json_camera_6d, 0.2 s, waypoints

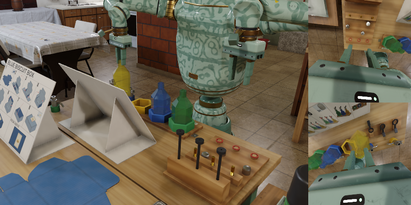R -149 -186 1247, -1 91 41, -64 -32 70, 26. L 260 -74 844, -2 91 42, -63 -33 71, 44. Base. Camera 590, 1 -91 -42
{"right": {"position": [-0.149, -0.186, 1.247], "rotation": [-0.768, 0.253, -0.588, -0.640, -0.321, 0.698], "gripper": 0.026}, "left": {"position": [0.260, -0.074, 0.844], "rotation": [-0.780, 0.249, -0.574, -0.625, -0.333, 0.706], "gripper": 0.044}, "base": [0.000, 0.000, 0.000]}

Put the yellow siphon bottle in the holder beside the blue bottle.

{"right": {"position": [-0.098, -0.184, 1.233], "rotation": [-0.716, 0.276, -0.642, -0.699, -0.292, 0.653], "gripper": 0.016}, "left": {"position": [0.260, -0.074, 0.844], "rotation": [-0.780, 0.248, -0.574, -0.625, -0.333, 0.706], "gripper": 0.044}, "base": [0.000, 0.000, 0.000]}
